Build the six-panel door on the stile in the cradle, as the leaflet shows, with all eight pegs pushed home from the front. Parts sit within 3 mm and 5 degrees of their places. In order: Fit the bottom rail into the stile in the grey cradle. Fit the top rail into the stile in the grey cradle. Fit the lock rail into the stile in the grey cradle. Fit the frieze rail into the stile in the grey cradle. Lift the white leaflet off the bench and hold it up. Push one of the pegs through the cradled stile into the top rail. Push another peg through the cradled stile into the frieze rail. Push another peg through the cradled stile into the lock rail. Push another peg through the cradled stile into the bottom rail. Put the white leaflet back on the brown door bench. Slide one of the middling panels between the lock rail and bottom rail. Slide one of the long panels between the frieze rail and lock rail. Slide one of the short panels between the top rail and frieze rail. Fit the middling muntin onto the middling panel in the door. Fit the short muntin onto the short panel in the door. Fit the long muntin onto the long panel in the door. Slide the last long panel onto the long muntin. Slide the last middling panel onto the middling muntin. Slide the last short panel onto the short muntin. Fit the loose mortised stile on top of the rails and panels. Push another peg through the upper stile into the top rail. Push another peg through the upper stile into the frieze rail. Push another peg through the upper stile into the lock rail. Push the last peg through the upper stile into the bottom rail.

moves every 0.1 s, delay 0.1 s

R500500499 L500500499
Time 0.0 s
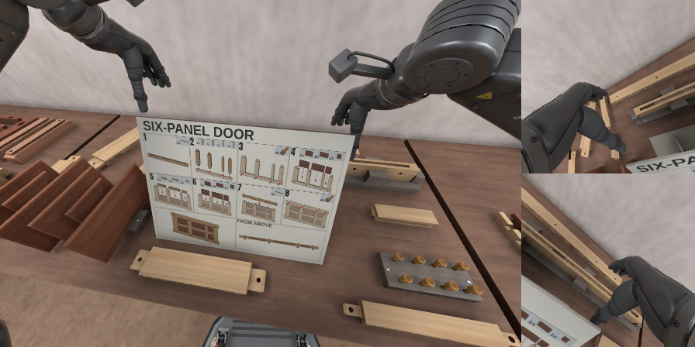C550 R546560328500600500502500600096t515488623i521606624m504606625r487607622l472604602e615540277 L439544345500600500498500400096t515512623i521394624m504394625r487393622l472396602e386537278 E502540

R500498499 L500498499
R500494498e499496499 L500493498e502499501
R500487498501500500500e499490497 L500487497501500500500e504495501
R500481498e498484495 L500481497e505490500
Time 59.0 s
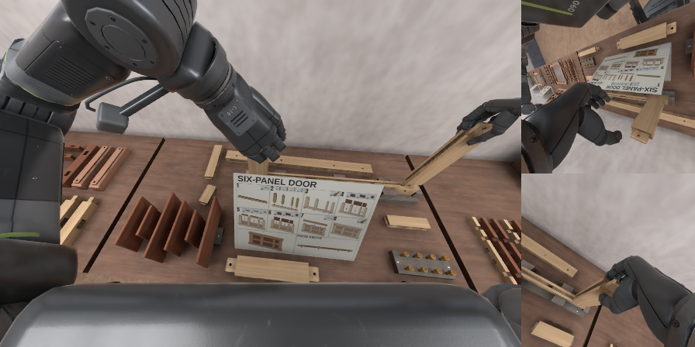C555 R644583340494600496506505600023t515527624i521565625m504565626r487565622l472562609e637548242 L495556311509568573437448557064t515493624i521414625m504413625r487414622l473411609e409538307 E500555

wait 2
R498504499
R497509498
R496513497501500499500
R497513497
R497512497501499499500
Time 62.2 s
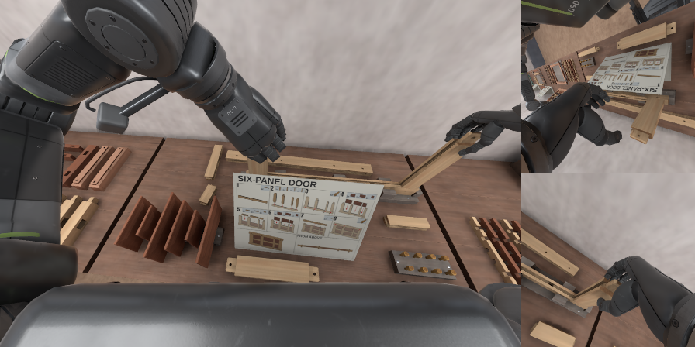C555 R643590339495600497505503600040t515519624i521574626m504574626r487575622l472577609e638547239 L495556311509568573437448557064t515493624i521414625m504413625r487414622l473411609e409538307 E500555

R499475500 L507540479493505504500t500506500i500494500m500494500l500495498
R499462500 L510551474489508506500
R499459500 L511550476488509507500
R499469499 L511548476487511508500
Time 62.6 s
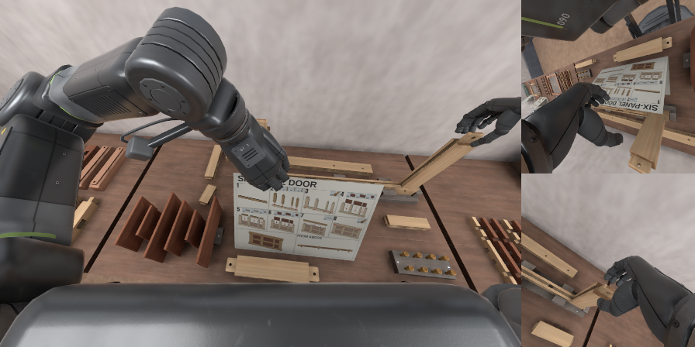C555 R643579339495600497505503600040t515519624i521574626m504574626r487575622l472577609e637547240 L498572303510576564445451567075t515498624i521408625m504408625r487408622l473408608e412544309 E500555

R498485500 L511546475486512508500
R499495500 L510545473486513508500
L509545472486513507500
L508544471487513507500
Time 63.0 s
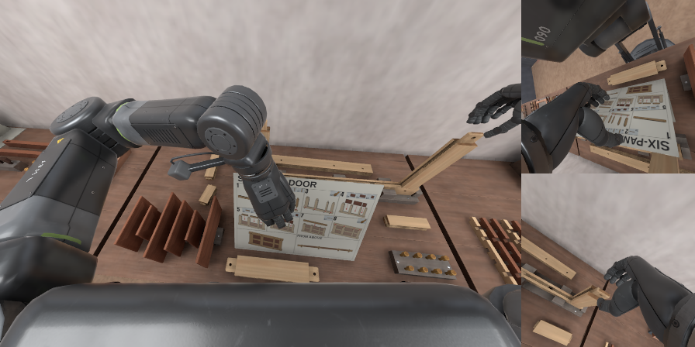C555 R643572339495600497505503600040t515519624i521574626m504574626r487575622l472577609e637548243 L503591292509588547463460584076t515499624i521408625m504408625r487408622l473408608e421555312 E500555

L507545470488514507500
L505546468488514508500
L503546467489514507500
L502547468490514507500
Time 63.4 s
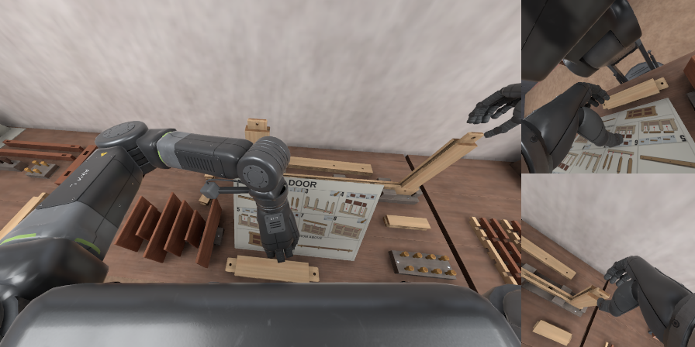C555 R643572339495600497505503600040t515519624i521574626m504574626r487575622l472577609e637548243 L506610279507596529484473595076t515499624i521408625m504408625r487408622l473408608e430568312 E500555

L501548470492513506500
L500550475493512505500
L500552480494510504500
L499552488496507503500e508522490
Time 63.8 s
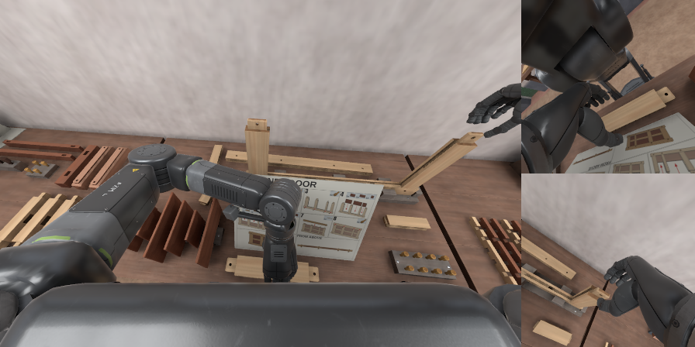C555 R643572339495600497505503600040t515519624i521574626m504574626r487575622l472577609e637548243 L507630267503599516504483599076t515499624i521408625m504408625r487408622l473408608e437581309 E500555

L499547495e503518491
L499529499500501500500
L499512500
hold
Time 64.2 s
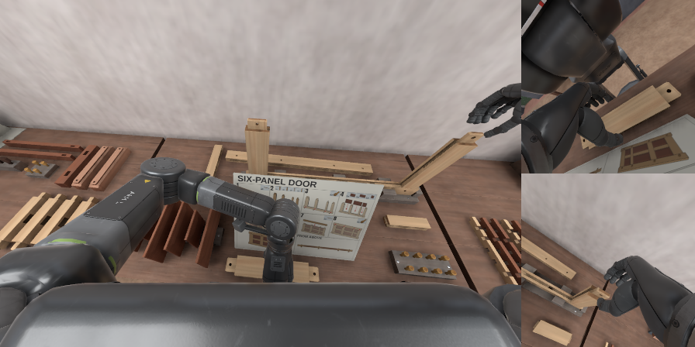C555 R643572339495600497505503600040t515519624i521574626m504574626r487575622l472577609e637548243 L507645264501599514509486599076t515499624i521408625m504408625r487408622l473408608e440589305 E500555

L499500500500500500500
L499500500
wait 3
L499510502
L500520504499500500500
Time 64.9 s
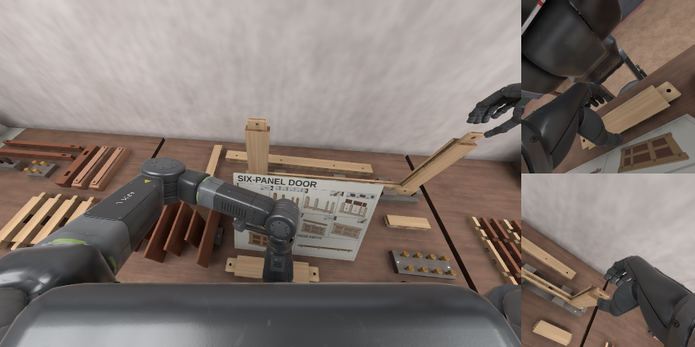C555 R643572339495600497505503600040t515519624i521574626m504574626r487575622l472577609e637548243 L507645265501599514509486599076t515499624i521408625m504408625r487408622l473408608e440589305 E500555

L500529504
L499532502
L499529500
L499522499
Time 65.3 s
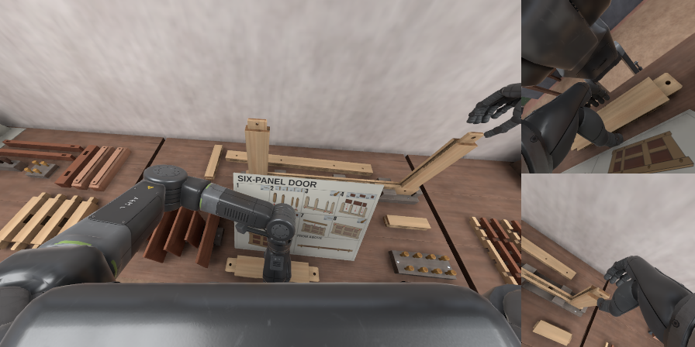C555 R643572339495600497505503600040t515519624i521574626m504574626r487575622l472577609e637548243 L507655266501599513509487599076t515499624i521408625m504408625r487408622l473408608e439593302 E500555

L500512499
L499506500
hold
hold
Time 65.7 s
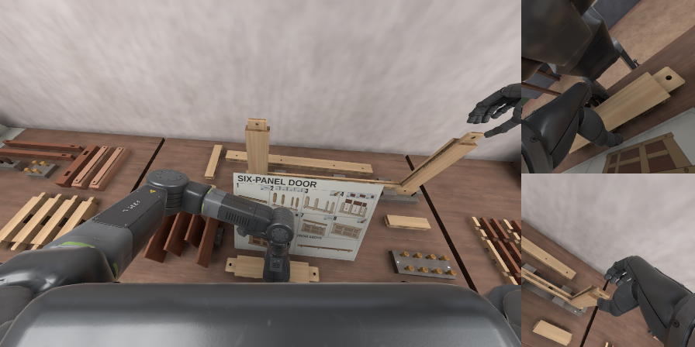C555 R643572339495600497505503600040t515519624i521574626m504574626r487575622l472577609e637548243 L507661266501599513509487599076t515499624i521408625m504408625r487408622l473408608e440596301 E500555

Lt500496500i500505500m500503500r500502500l499504501
Lt500494500i500507500m500505500r500504500l499506501
Lt500494500i500507500m500505500r500504500l499504500
Lt500494500i500507500m500505500r500504500l499500499
Lt499495500i500506500m500505500r500504500l499496499
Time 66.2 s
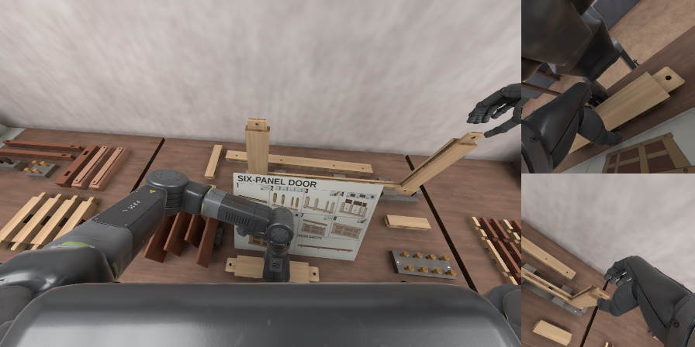C555 R643572339495600497505503600040t515519624i521574626m504574626r487575622l472577609e637548243 L507661266501599513509487599065t516494624i521414625m504412625r487411622l473416611e439596301 E500555

Lt499495500i500501500m500505500r500505500l499493498
Lt499500500m500505500r500505500
Lm500505500r500505500
Lt500493500i500504500m500501500r500506500
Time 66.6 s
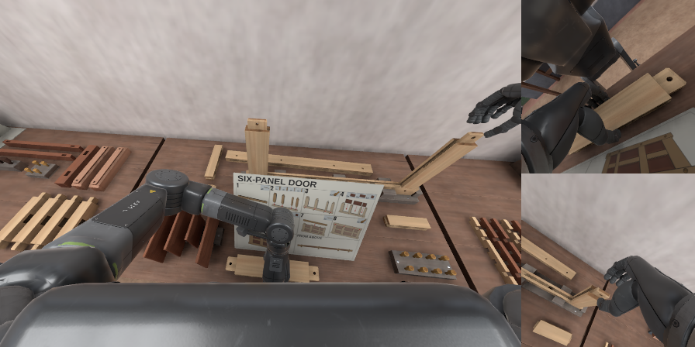C555 R643572339495600497505503600040t515519624i521574626m504574626r487575622l472577609e637548243 L507661266501599513509487599058t515490624i521417625m504417625r487417622l473413610e439596301 E500555

Lt501481498i499510499m500503499
Lt502470495i499515499m500505499l500498500
Lt502470495i499514499m500507499r501504499
Lt502469494i500516498m500509499r501505499
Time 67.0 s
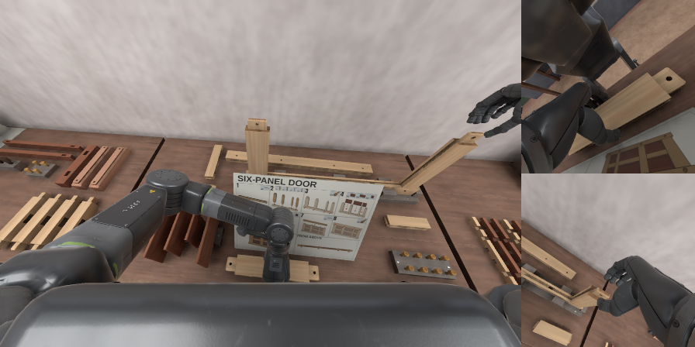C555 R643572339495600497505503600040t515519624i521574626m504574626r487575622l472577609e637548243 L507661266501599513509487599055t515489624i521419625m504418625r487420622l473412610e439595301 E500555

Lt502470494l500501500
hold
Lm500507499l500502500
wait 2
R478492503500501503500t500496500i500504500m500504500r500504500l500504500 L499488499l500501500
R458483507499501507500 L499473499
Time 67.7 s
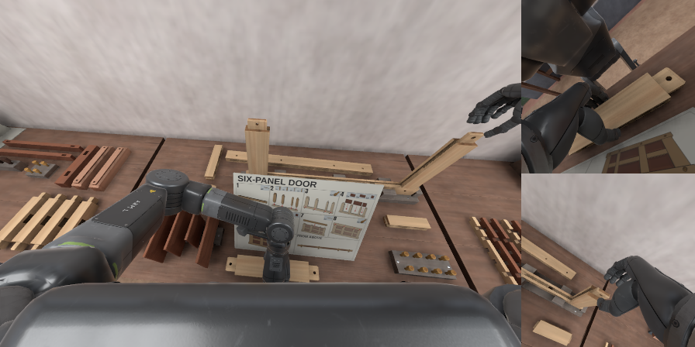C555 R643572339495600497505503600040t515519624i521574626m504574626r487575622l472577609e637548243 L507661266501599513509487599053t515488624i521421625m504420625r488419622l473413609e440595301 E500555

R447477510499501510500 L500458501501498498500
R449478511498501512500 L500451503501496497500l500501500
R449477511497501514500 L501445506503492495500
R450478512497501515500e494502530 L501445510505489493500
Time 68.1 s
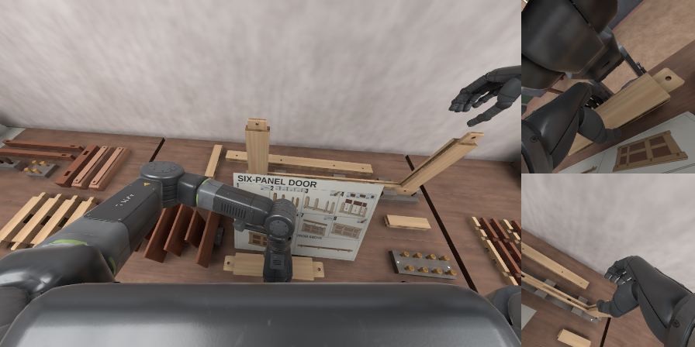C555 R627565342484599496507505600048t515516624i521578626m504578626r487578622l472581609e636550250 L507649266502599514507486599052t516487624i521420625m504420625r488419622l473414609e438590304 E500555

R450477512496501515500e492500531 L501446515507487492500
R450476512496501515500 L500448520508487493500t500470494l500501500
R451476512495500516500 L499451524510487493500
R451476511494500516500 L498452527511487494500
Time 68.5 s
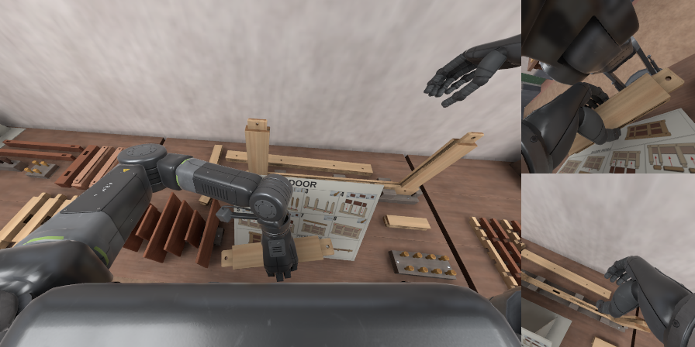C555 R606556346464593492506511599048t515516624i522578626m504578626r487578622l472581609e633550263 L508626271509597522490479597052t516487624i521420625m504420625r488419622l473415609e432579309 E500555

R451476510493501515500 L496455530513487494500
R450475509492501515500 L495456532514487495500
R450475508491501514500 L495458533515487495500
R450475506491502514500e483492528 L494460534516488496500
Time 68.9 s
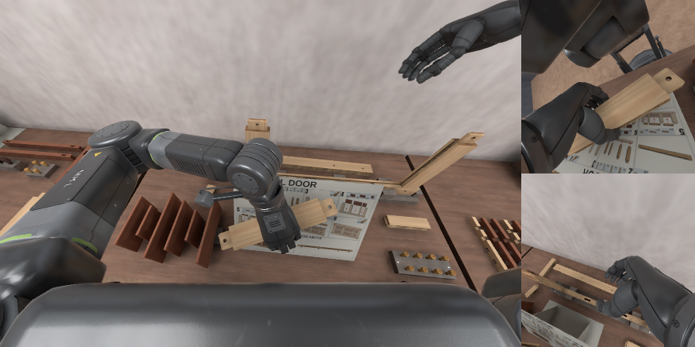C555 R583544351443580483503523597048t515516624i521578626m504578626r487578622l472581609e626550276 L507604285511590542468463587052t515487624i521420625m504420625r488419622l473416609e427566312 E500555

R449476503490502513500e481490525 L493462537517489496500
R448478500488502513500 L493463537517489496500
R447484497487503511500 L492464538517490496500
R446490493487504510500 L492463539517491497500
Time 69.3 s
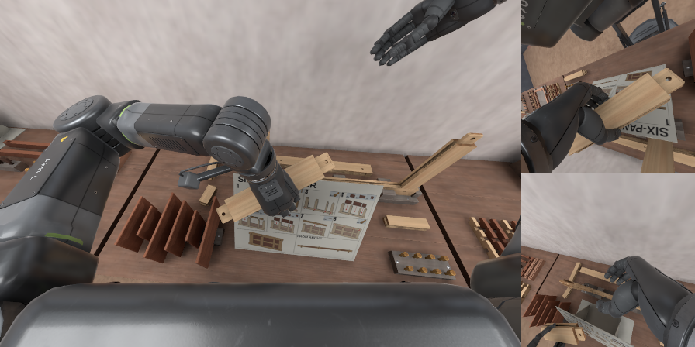C555 R564535352430567475500536593048t515516624i521578626m504578626r487578622l472581609e618547288 L505590299508579561454449573052t515487624i521420625m504420625r488419622l473416609e422554312 E500555

R449504488490503507500 L492463538516492497500
R455514485493502504500 L493462538516492497500
R470515488496501502500 L493461537514493497500
R483510492 L494461533512495498500
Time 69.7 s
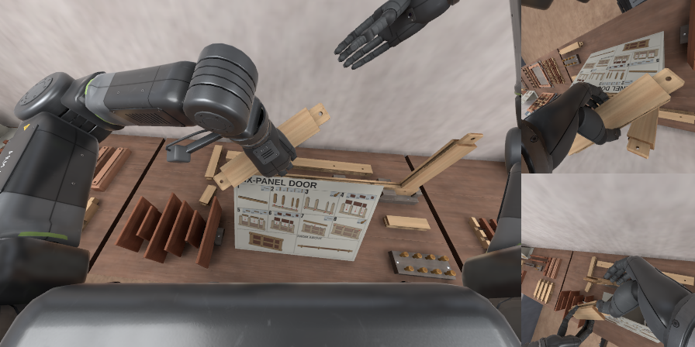C555 R541534348421553468499551586048t515516624i521578626m504578626r487578622l472581609e613548293 L501572318501561579442435550052t515487624i521420625m504420625r488419622l473416609e418544311 E500555

L496474521508497499500
hold
hold
hold
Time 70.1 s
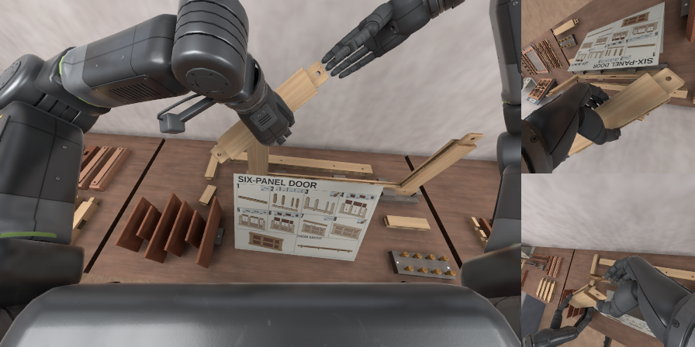C555 R536536346421552468499552585048t515516624i521578626m504578626r487578622l472581609e613550293 L499561328498551586439431539052t515487624i521420625m504420625r488419622l473416609e416538310 E500555

hold
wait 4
R500501498 L501500498
hold
hold
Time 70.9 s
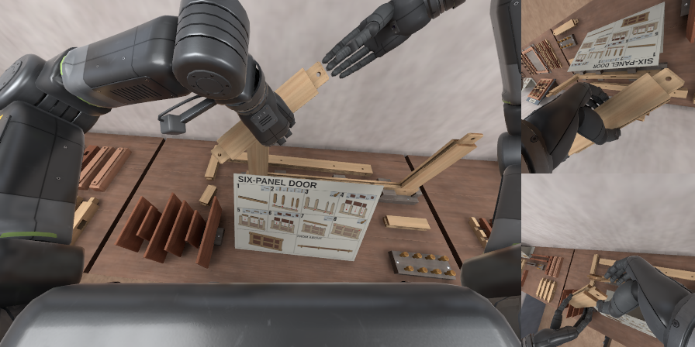C555 R537536346421552467499552585048t515516624i521578626m504578626r487578622l472581609e613550293 L500561327498551586439431539052t515487624i521420625m504420625r488419622l473416609e416538310 E500555

hold
R492503496497503498500
R484506493494505496500
R475513489495504496500e494497506 Lt499470493i500515498m501507499r500505499l499501500
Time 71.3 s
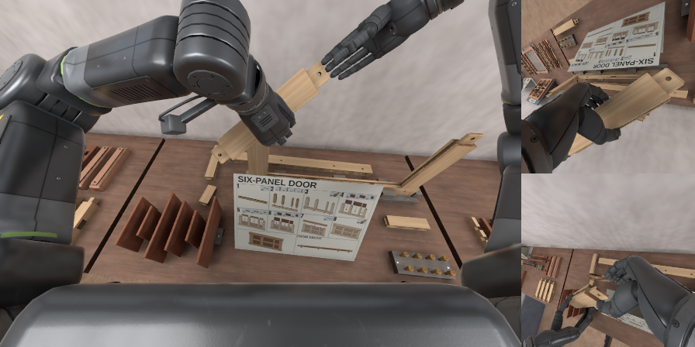C555 R535537345421552468502555584048t515516624i521578626m504578626r487578622l472581609e613550293 L500561327498551586439431539052t515487624i521420625m504420625r488419622l473416609e416538310 E500555

R470518488e496502504 Le498497499
R472519488
R477515490 Lt500471494l500501500
R485510493
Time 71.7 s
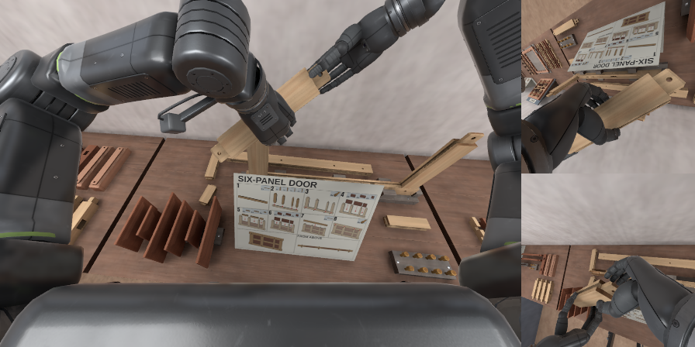C555 R526542341422553468506557582048t515516624i521578626m504578626r487578622l472581609e611550295 L500560327498551586439431539052t515487624i521420625m505419625r488418622l472417609e416537310 E500555

R492506496
hold
R499501499
Rt500504500i500497500m500497500r500497500l500498500
Rt500506500i500494500m500494500r500495500l500496500
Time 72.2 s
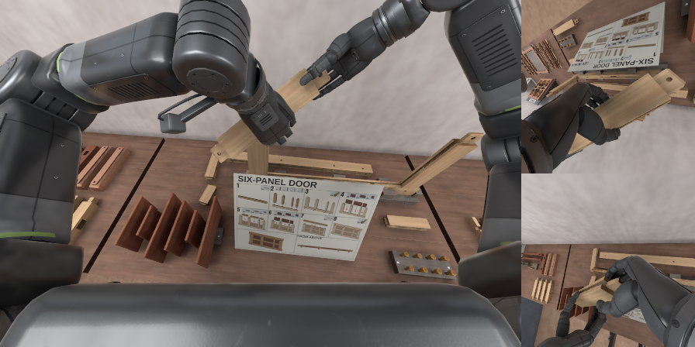C555 R521545339421553468506557582048t515516624i521578626m504578626r487578622l472581609e610551296 L500561327498551586439431539052t515487624i521420625m505419625r488418622l472418609e416537310 E500555

Rr500495500
Rt500504500i500494500m500494500r500494500l500496500
Rt500504500i500494500m500494500r500494500l500496500
Ri500494500m500494500r500494500l501496500
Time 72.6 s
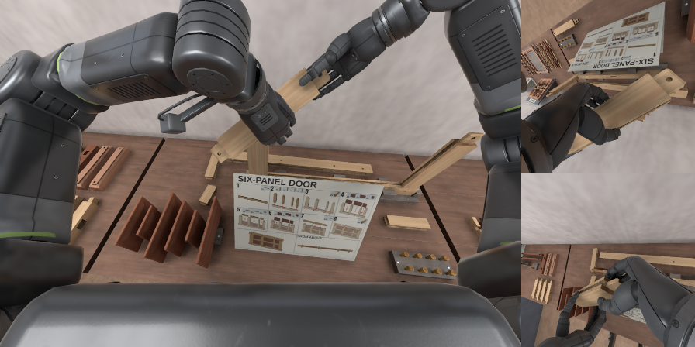C555 R521545339421553468506557582036t515521624i521572626m504572626r487572622l472577609e610551296 L500561327498551586439431539052t515487624i521420625m505419625r488418622l472418609e416537310 E500555

Rt500504500i500494500m500494500r500494500l501495500
Rt500504500i500494499m500494499r500494500l500495500
Rt500501500m500499499r500494500l500496500
Rt501510498i499495499m500498499r500498499l500492500
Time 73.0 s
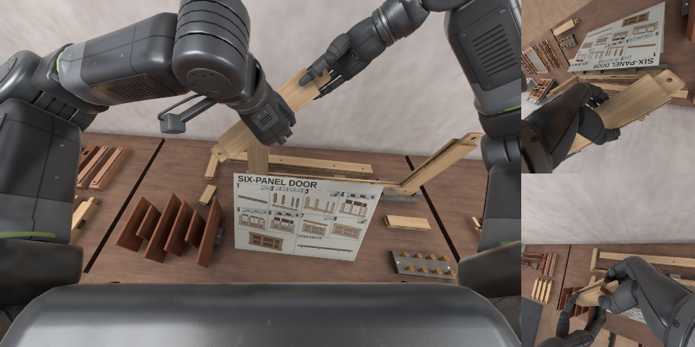C555 R522545339421553468506557582026t515524625i522564626m504565626r487564622l472570609e610551296 L500561327498551586439431539052t515487624i521420625m505419625r488418622l472418609e416537310 E500555

Rt502521494i499490497m500495498r500497499l500492500
Rt503529490i499486495m500492497r501496498
hold
Rt502528490i499485495m500491497l501497499 Lt501471494r499505499l500502500
hold
Rr500496499
